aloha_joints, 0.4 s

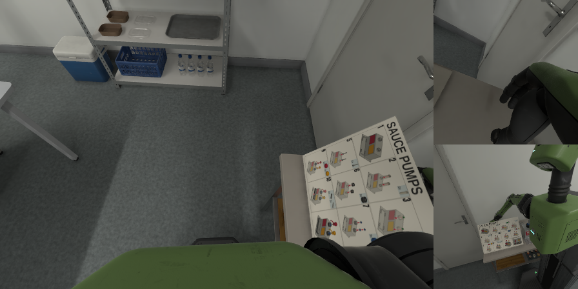R joints -45 76 71 3 93, 315 -648 93, 10 -3 -99, 91 -39 11, 42, tips 15 18 125, 24 75 125, 6 75 125, -10 40 66. Torso joints 798. Base. Camera 118 -3 756, 50 -2 -87, -4 -100 0
[-0.788, 1.321, 1.242, 0.056, 1.619, 0.43, 0.015, 0.018, 0.125, 0.024, 0.075, 0.125, 0.006, 0.075, 0.125, -0.010, 0.040, 0.066, 0.798, 0.000, 0.000, 0.000]

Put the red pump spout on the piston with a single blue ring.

[-0.808, 1.330, 1.253, 0.005, 1.633, 0.44, 0.015, 0.019, 0.125, 0.023, 0.075, 0.125, 0.006, 0.075, 0.125, -0.010, 0.040, 0.066, 0.798, 0.000, 0.000, 0.000]
